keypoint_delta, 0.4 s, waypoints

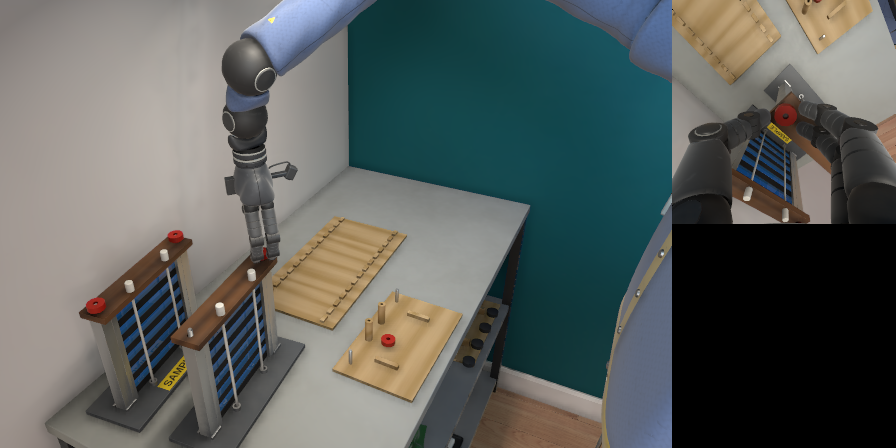R -161 624 959, 1 100 0, 33 0 -94, 35, tips 0 -29 177, 15 28 178, -15 28 178. Base. Camera 907, -1 52 86, 100 2 0

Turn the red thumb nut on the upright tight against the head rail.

R500499498469501468526501533t500500500i500499500m500500500 B500500500
